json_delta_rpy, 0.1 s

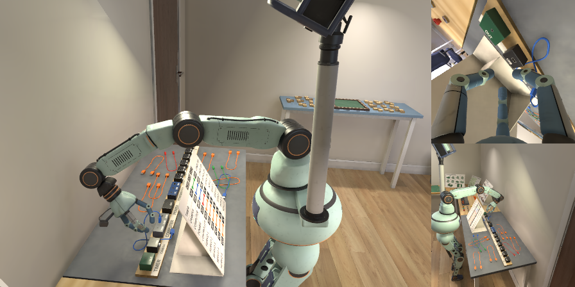R 482 186 109, -67 4 -74, 26 -92 -28, 37, tips 0 -27 147, 22 15 147, -24 12 147. Base. Camera 191 1072 843, 6 -91 -41, -100 -8 4

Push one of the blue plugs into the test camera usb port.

{"arm": {"grip": 0.25}}
